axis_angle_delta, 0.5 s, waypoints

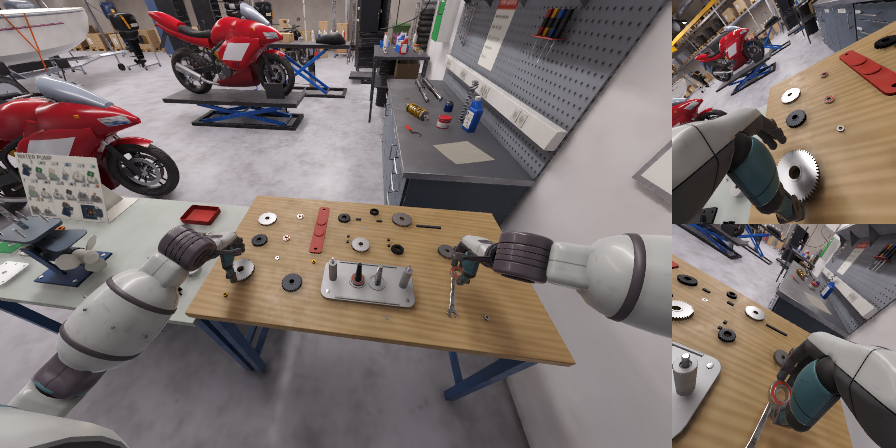R 580 -309 107, 1 -1 -100, 99 -17 1, 39, tips 21 25 153, 33 84 154, 9 84 155. L 560 400 52, 1 0 -100, -96 -29 -1, 98, tips 21 1 153, 34 -117 154, 9 -118 154. Base. Camera 157 10 670, 71 9 -70, 12 -99 0

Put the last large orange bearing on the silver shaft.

right position: -0.9 18.5 5.3; rotation: 0.00 0.06 1.00 7.9; gripper: 2.5; thumb: 0.1 0.9 -0.1; index: 0.0 -0.2 0.0; middle: 0.0 -0.4 -0.1
left position: 0.0 0.0 0.0; rotation: -0.93 -0.35 -0.08 0.1; gripper: 9.8; thumb: 0.0 0.1 0.0; index: 0.0 0.0 0.0; middle: 0.1 0.0 0.0
base: 0.0 0.0 0.0
